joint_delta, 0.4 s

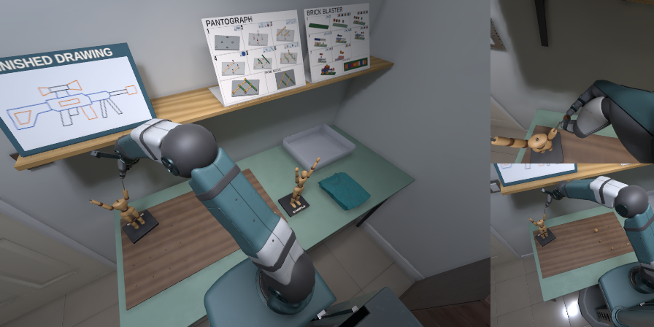R joints -27 39 83 21 54, 664 352 374, -4 53 -85, 95 -24 -19, 2, tips 16 34 124, 16 60 125, 6 44 66. Torso joints 755. Base. Head -28 47. Camera 11 136 947, 61 -32 -73, -46 -89 0

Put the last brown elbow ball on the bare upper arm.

R492511500484507498t501504499i501496499m500500501 B500500500
